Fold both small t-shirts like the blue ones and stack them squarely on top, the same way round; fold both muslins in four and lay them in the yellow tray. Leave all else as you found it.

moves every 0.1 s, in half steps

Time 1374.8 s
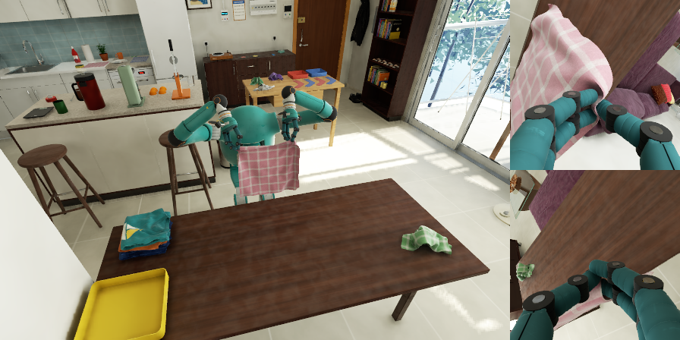C536 R472650516533572439421557524000t500497644i512502646m488507646e392652547 L536650529499574432562447442000t500508646i512495647m488495646e596647591

hold
R500500500
R501510503503502499500e496498503 L500510504503500499500
R499532511509504500500e486496508 L500534512509500500500
R498550517516506500500e486498508 L499552518513502501500
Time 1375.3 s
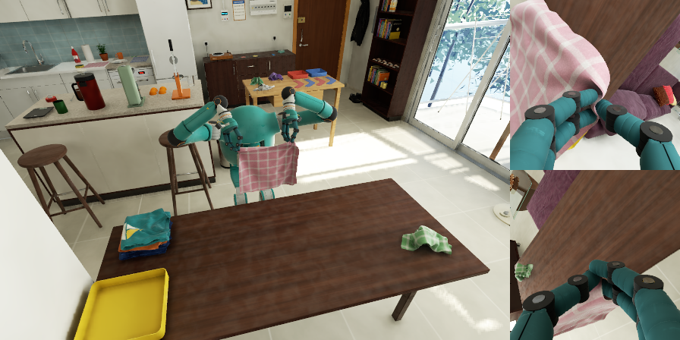C536 R472653517532574441422556527000t500497644i512502646m488507646e391652548 L536653530499575434562449440000t500508646i512495647m488495646e597648591

R498558520518508501500 L500558521515502501500
R499558518518508501500 L500556521515502501500
R499558518520508502500 L500556521517502502500
R500560516520508502500 L500560516516502500500
R500568509518508501500 L501570507516502500500
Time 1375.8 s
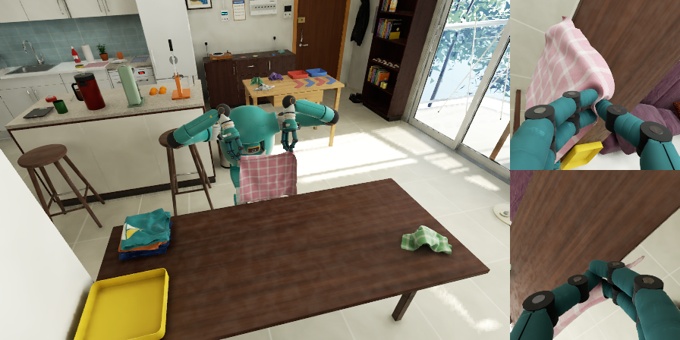C536 R472669522528583452424549542000t500497644i512502646m488507646e390656547 L536669536497584446561459433000t500508646i512495647m488495646e600653592

R499576502517508498500 L500576500515504501500
R499578497517510498500 L501578498515506501500
R499578497518510501500 L500578500513506501500
R500578500518508501500e492528498 L500576500513504501500
R500580500516508500500 L501578498515504501500
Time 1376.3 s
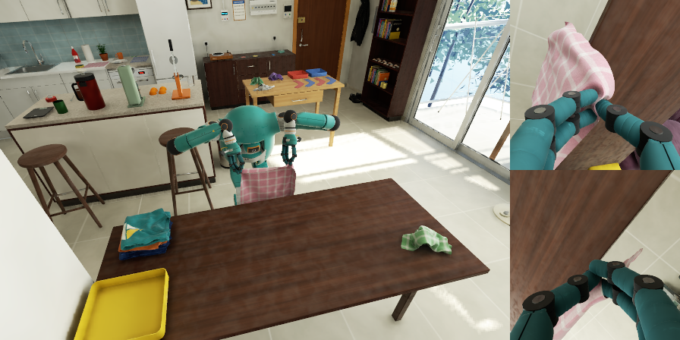C536 R472690522525590464428542555000t500497644i512502646m488507646e388665546 L536690536494590457559469425000t500508646i512495647m488495646e603663592

R498578499516508500500 L501578498515506501500e504530497
R499578497516508500500 L501576498513506501500e504528497
R499578497516508500500 L502578501513506501500e504526497
R500576496516506500500 L502576496513504501500e498530495
R501570489513504501500 L504568489511502501500
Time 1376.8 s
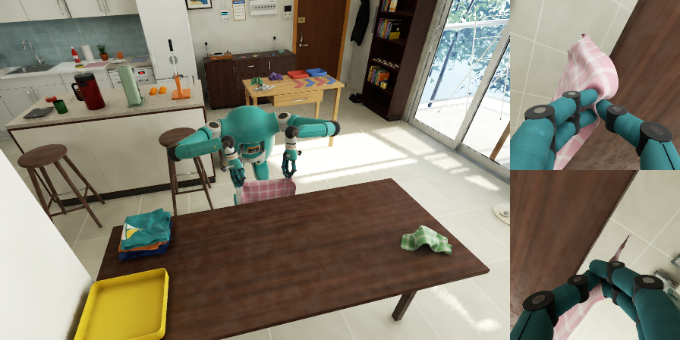C536 R472712522523595477432532566000t500497644i512502646m488507646e387674545 L536712535492595470555479419000t500508646i512495647m488495646e604671591

R501564485508502502500 L504564484511500501500
R502566483508500502500 L504564484509500500500
R505554475508500502500 L505554475508500502500
R506536460506500501500 L509536459506500501500
R508522448504500500500 L513522448504500500500
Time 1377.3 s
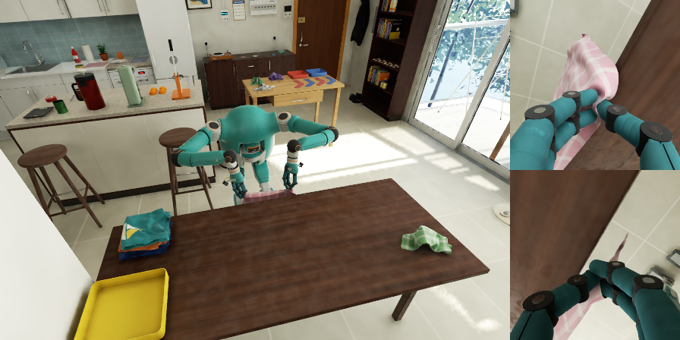C536 R473726515521597484432526569000t500497644i512502646m488507646e390682544 L537726529490597478555487418000t500508646i512495647m488495646e601679588

R509518443504500502500 L513516443504500500500
R507514454504500502500 L510512453
R505506475 L506506476
hold
hold
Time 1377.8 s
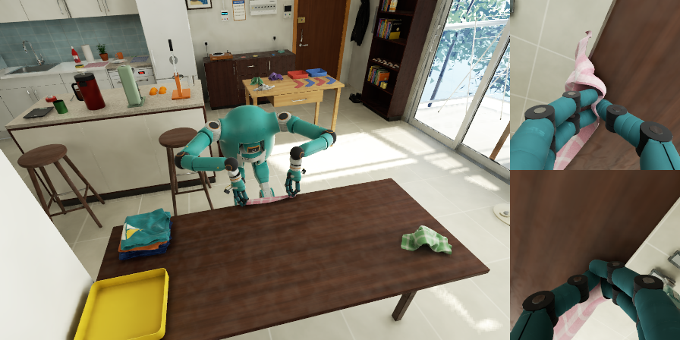C536 R475729506520597487432523570000t500497645i512502646m488507646e395684542 L539729520490598481555489417000t500508646i512495647m488495646e598681584

hold
hold
hold
hold
hold
